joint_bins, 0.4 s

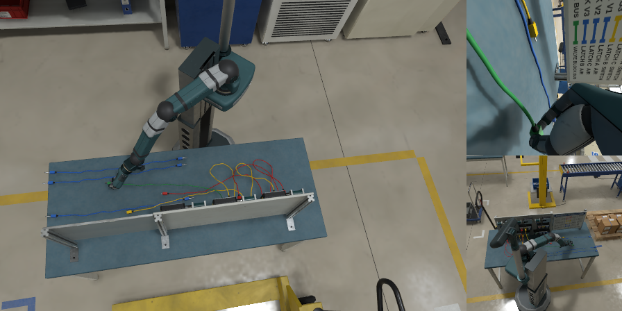R joints 111 92 58 -28 -54, -222 -667 925, -63 -27 -73, 33 -94 7, 3, tips 15 34 124, 16 58 125, 7 45 62. Torso joints 936. Base. Camera 463 -910 2802, -10 37 -92, 85 51 11

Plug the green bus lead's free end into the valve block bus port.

108 95 180 110 102 0 129 136 125 129 120 124 128 128 128 128 128 128 128
